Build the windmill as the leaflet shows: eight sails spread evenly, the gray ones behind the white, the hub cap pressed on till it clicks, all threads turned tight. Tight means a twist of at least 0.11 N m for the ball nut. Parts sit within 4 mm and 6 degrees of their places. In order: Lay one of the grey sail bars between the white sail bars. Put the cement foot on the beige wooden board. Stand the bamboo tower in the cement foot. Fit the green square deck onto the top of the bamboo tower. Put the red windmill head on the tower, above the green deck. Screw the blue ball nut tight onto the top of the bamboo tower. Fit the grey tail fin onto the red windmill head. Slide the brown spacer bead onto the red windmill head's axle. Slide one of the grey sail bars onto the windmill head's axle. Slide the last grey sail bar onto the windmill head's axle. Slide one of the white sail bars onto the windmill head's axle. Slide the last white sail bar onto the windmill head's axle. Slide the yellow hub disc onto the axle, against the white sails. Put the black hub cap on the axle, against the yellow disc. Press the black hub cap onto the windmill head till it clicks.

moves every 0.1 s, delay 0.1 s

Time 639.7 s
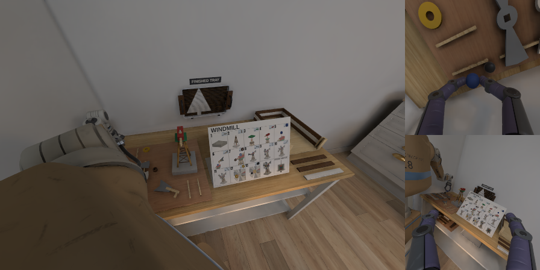C541 R613564242437507577573470562127t500426646i500574647e613564154 L382641381500600500484500401020t500519646i500482646e421584327 E548541

hold
L500498499
hold
hold
L500489499
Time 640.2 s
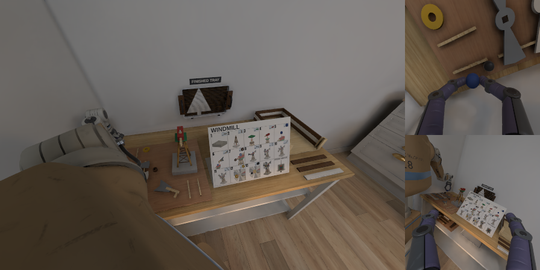C541 R613564242437507577573470562127t500426646i500574647e613564154 L382641381500600500484500401020t500519646i500482646e421584327 E548541

L501479500501499500500
L509473507507495501500
L520474514512490502500t500493498i500510497
L533476524514485500500
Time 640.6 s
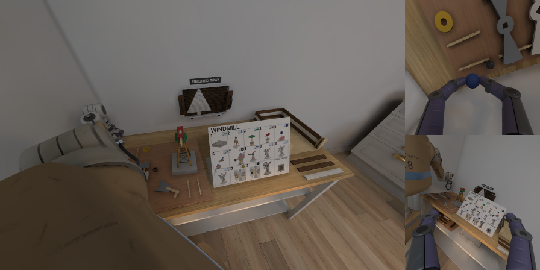C541 R613563242437507577573470562127t500426646i500574647e613564154 L386632385498600509491509401020t500519646i500482646e426587327 E548541

L541478532513482497500t500491497i500512496
L545480535512481494500t500490497i500514495
L547481536512480493500t500489496i500516494
L547481534510480491500t500488496i500518493
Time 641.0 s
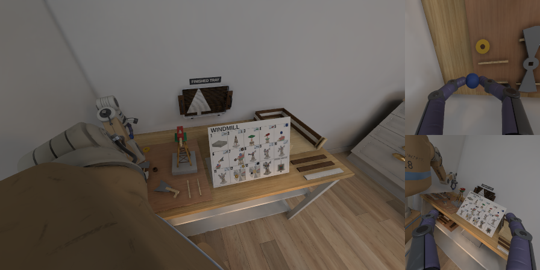C541 R613564242437507577573470562127t500426646i500574647e613564154 L404624399499597526519525405020t500518646i500482646e437590330 E548541

L547480533509480489500t500487495i500521492
L548477532509480488500
L549475530509480487500i500520492
L548473528507481485500
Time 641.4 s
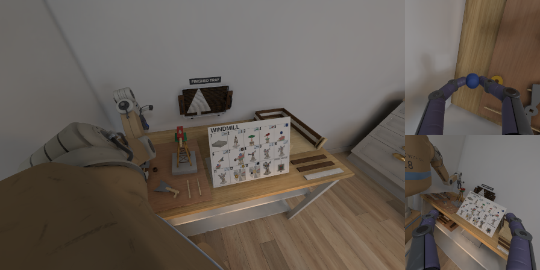C541 R612564242437507577573470562127t500426646i500574647e613564154 L424615413505593538550530419019t500518646i500483646e447588335 E548541

L546471526506483484500
L542471523503486484500
L539473521502490484500
L529478517500494487500
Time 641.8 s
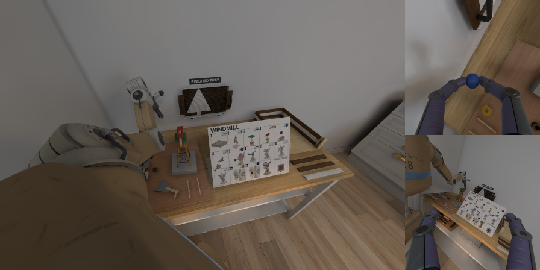C541 R612564242437507577573470562127t500426646i500574647e613564154 L442603424516588544571520433019t500518646i500483646e454581341 E548541

L520485512499498490500t500489496i500517494
L509491506t500493498i500510497
Lt500494498i500508497
Li500509497
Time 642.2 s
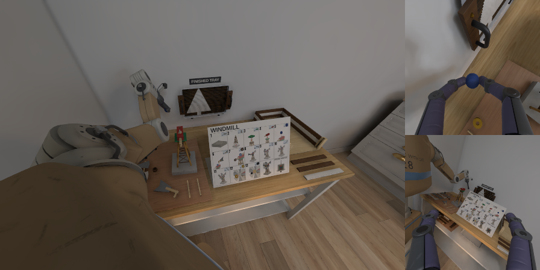C541 R612564242437507577573470562127t500426646i500574647e613564154 L448600427523587543574513434020t500519646i500482647e456576344 E548541

Lt500494498
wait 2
R499497499 L500497499
R499493499e501494502 L500493499e501494500
R499487499e501488502 L500487499e501488500
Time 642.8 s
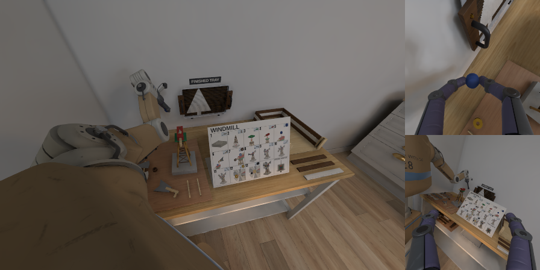C541 R612563242437507577573470562127t500426646i500574647e613564154 L448599427523587543574513434020t500519646i500482647e456576344 E548541

R499481499e501482502 L499481499e500481500
R498477498e501479502 L499476498e500478501
R498472498e501477503 L499471499e499475501
R499474499e501477503 L500474499e500476501
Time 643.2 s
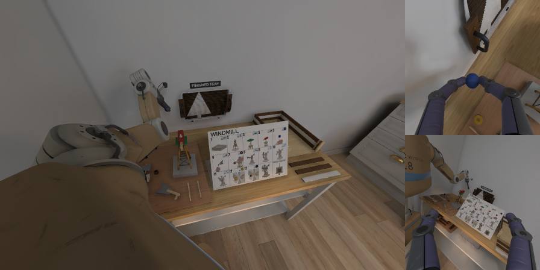C541 R613562242437507577573470562127t500426646i500574647e613564154 L448598428523587543574513434020t500519646i500482647e457576345 E548541

R499477499e501477502 L500477499500500499500e500477500
R499479499e501477502 L500478499e500478500
R499478498e501478502 L499477499e500478500
R499477499e501478502 L499477498e500478500
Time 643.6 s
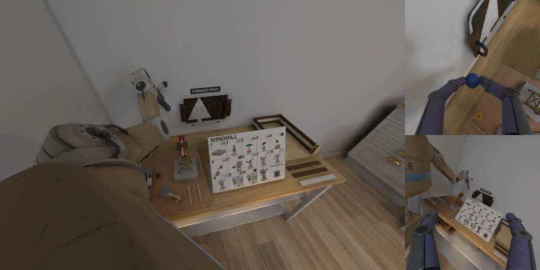C541 R613562242437507577573470562127t500426646i500574647e614564155 L449598428524587543574513434020t500519646i500482647e457575345 E548541

R499479499e501479502 L499479498e500479500
R499478499e501479502 L500478499e500479500
R499479498e501479502 L500478499e500479500
R498479498e501479502 L500479499e500479500
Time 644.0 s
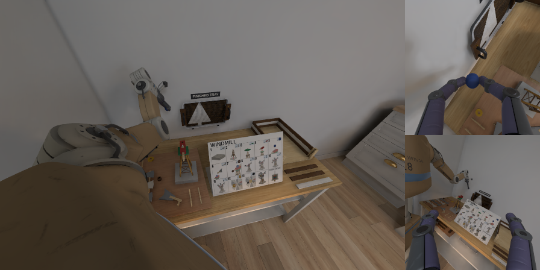C541 R613562243437507577573470562127t500426646i500574647e614564155 L449598428524587543574513434020t500519646i500482647e457575345 E548541

R498477499e501478502 L499477498e500478500
R499478499e501478502 L499478498e500478500
R499478499e501478502 L499477499e500477500
R499478498e501478502 L500478499e500477500
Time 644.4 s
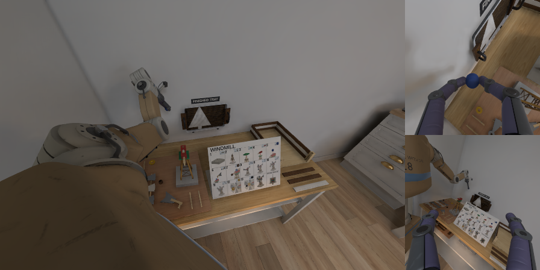C541 R613562243437507577573470562127t500426646i500574647e614564155 L449598428524587543574513434020t500519646i500482647e457575345 E548541

R499478499e501478502 L500477499e500478500
R499481499e501479502 L499480499e501480500
R498486498e500482502 L499486499e501483499
R498492498e500490502 L500492498e501490499
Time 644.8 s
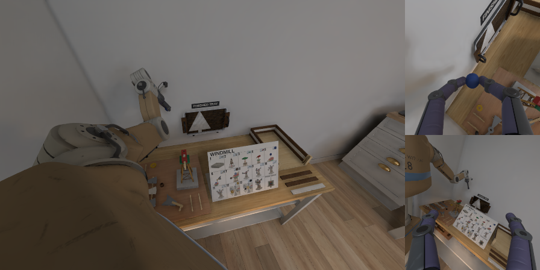C541 R613563243437507577573470562127t500426646i500574647e614564155 L449599428524587543574513434020t500519646i500482647e457576345 E548541

R499497499 L500497498e501496500
hold
hold
hold
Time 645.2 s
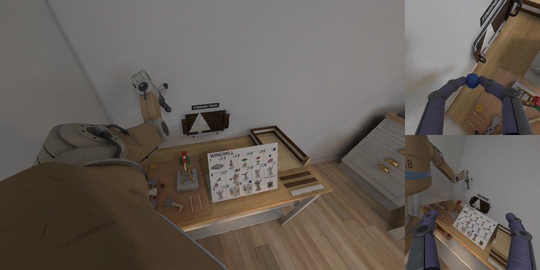C541 R613564243437507577573470562127t500426646i500574647e614565155 L449600428524587543574513434020t500519646i500482647e457576345 E548541

B500499502
B502495510
B504488523
B507480538
B510473551
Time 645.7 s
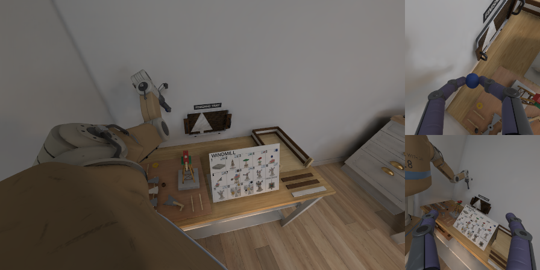C541 R614564243437507577573470562127t500426646i500574647e617564156 L449600428524587543574512434020t500519646i500482647e457576343 E548541

B513467562
B515463570
B516461575
B517460578
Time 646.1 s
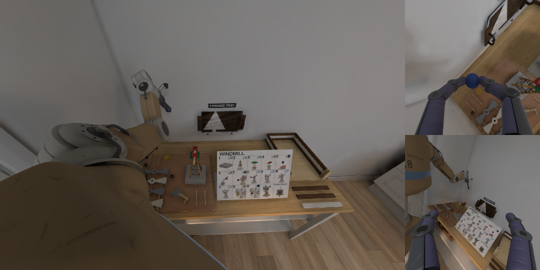C541 R614564243437507577573470562127t500426646i500574647e618564158 L449600428524587543574513434020t500519646i500482647e456576343 E548541

B516461575
B515463570
B513467562
B510473550
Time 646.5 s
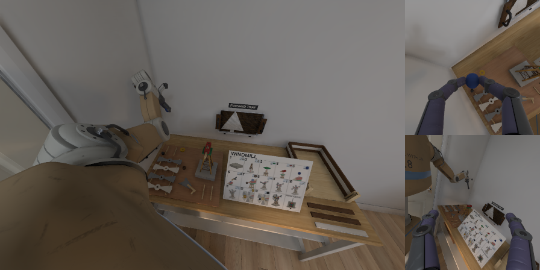C541 R613564243437507577573470562127t500426646i500574647e617564157 L449600428524587543574513434020t500519646i500482647e456576343 E548541

B507481536
B504489522
hold
hold
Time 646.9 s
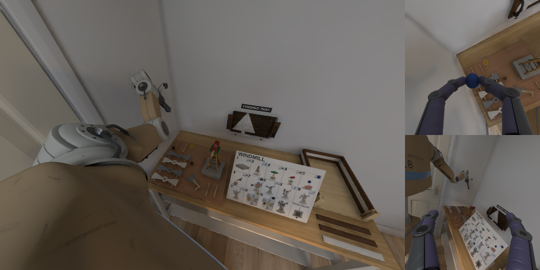C541 R613564243437507577573470562127t500426646i500574647e613565156 L449600428524587544574513434020t500519646i500482647e456576345 E548541

hold
hold
R500499498
hold
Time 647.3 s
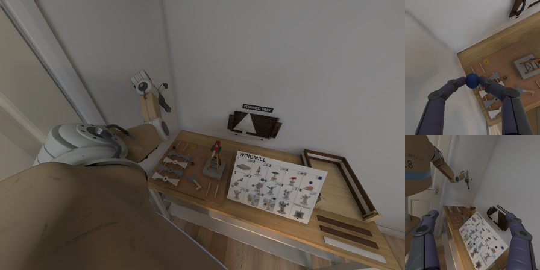C541 R613564243437507577573470562127t500426646i500574647e614565155 L449600428524587543574513434020t500519646i500482647e457576345 E548541

hold
hold
L509502493502500499500
L520505487503500498500
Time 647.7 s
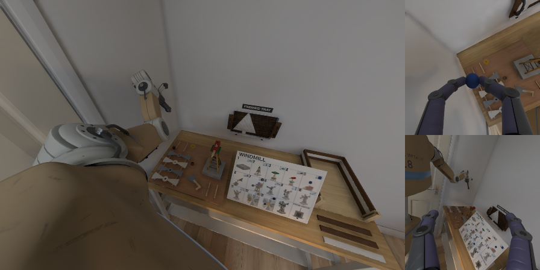C541 R613564243437507577573470562127t500426646i500574647e614565155 L449600428524587544574513434020t500519646i500482647e458577344 E548541

L534510478503500498500t500493498i500510497
L544512473503500499500t500494498i500509497
L552514469t500493498i500510497
L554514468500500501500t500492497i500512496
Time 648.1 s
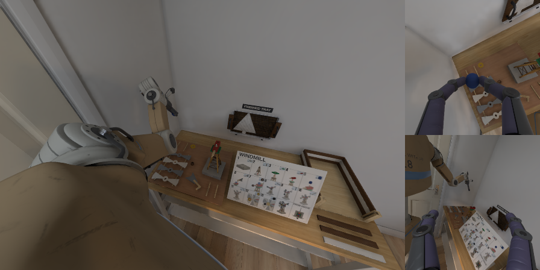C541 R613564243437507577573470562127t500426646i500574647e614565155 L465605419525584548575514435020t500519646i500482647e467589333 E548541

L556514468497500502500t500490496i500514495
L557514468495500503500t500489496i500516494
L557514469493500504500t500488495i500519492
L556514471492500504500t500487495i500521492
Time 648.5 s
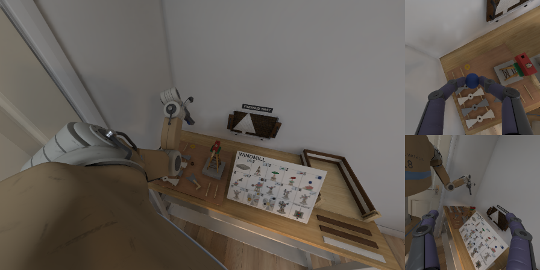C541 R613564243437507577573470562127t500426646i500574647e613565156 L485610408522586545574515435020t500518646i500482646e468596325 E548541

L558514472489499505500
L557514473485498506500i500520492
L551515478480496508500
L542515483477495509500
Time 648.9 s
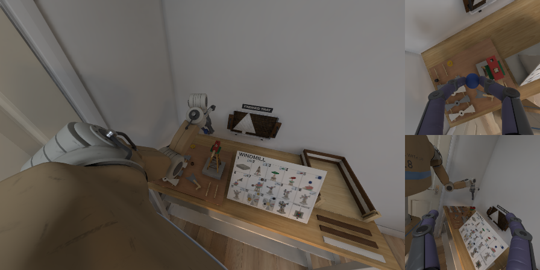C541 R613564243437507577573470562127t500426646i500574647e613565156 L512618394512595528575510434019t500518646i500482646e475592328 E548541

L526511490479495508500
L512507495483497506500
L503509498490498503500
L499512499496499501500
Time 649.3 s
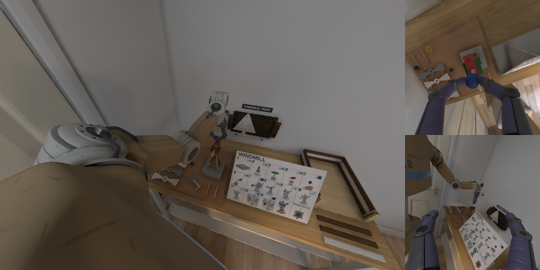C541 R613564243437507577573470562127t500426646i500574647e613565155 L522623389501600504578502437019t500518646i500482646e485581333 E548541

L497509499t500489496i500517494
Lt500493498i500511497
Lt500495498i500508497
L499499500i500509497
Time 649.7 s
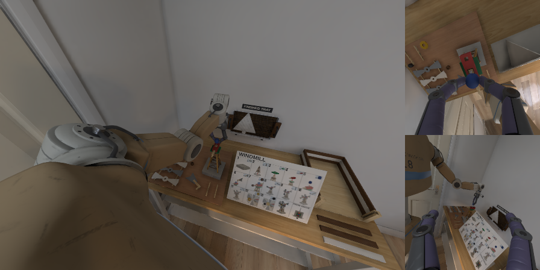C541 R613564243437507577573470562127t500426646i500574647e613565155 L522627389500600500578500438020t500519646i500482647e487580333 E548541

hold
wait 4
L497499500
L496499500
hold
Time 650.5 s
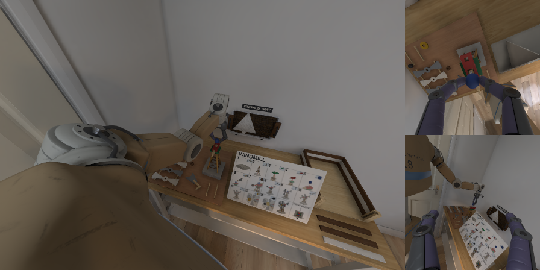C541 R613564243437507577573470562127t500426646i500574647e613565155 L522627389500600500578500438020t500519646i500482647e486580333 E548541

hold
hold
L498503500
L497507501
L497509501
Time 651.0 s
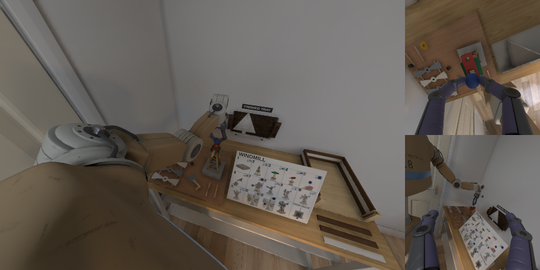C541 R613564243437507577573470562127t500426646i500574647e613565155 L522629390500600500578500438020t500519646i500482647e486581333 E548541

L498508500
L498507499
L498507499
L498507499
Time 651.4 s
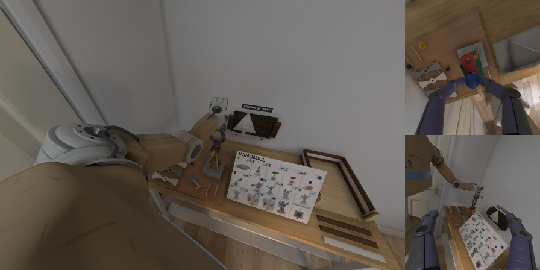C541 R613564243437507577573470562127t500426646i500574647e613565155 L521632390500600500578500438020t500519646i500482647e486581333 E548541

L499506499
L499503500
hold
hold
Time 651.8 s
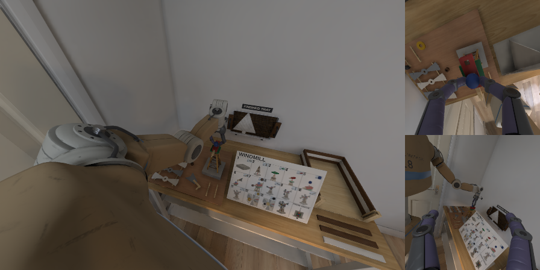C541 R613564243437507577573470562127t500426646i500574647e613565155 L522634390500600500578500438020t500519646i500482646e487581332 E548541

L498499499500523500500
L498499499500545500500
L498499500500556500500t500493498i500510497
L499499500500557500500t500492497i500512496
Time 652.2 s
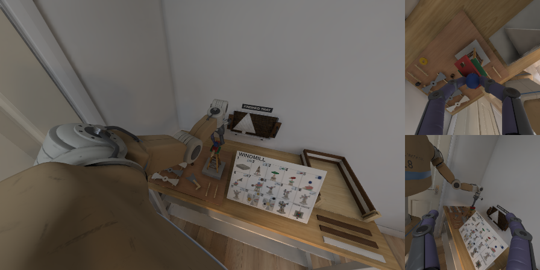C541 R613564243437507577573470562127t500426646i500574647e613565155 L522634390500600500547500412020t500519646i500482646e486582332 E548541

L499500499500556500500t500490497i500514495
L499500499499557500500t500489496i500516494
L498499499499557500500t500487496i500518493
L498499499499556499500t500486495i500520492
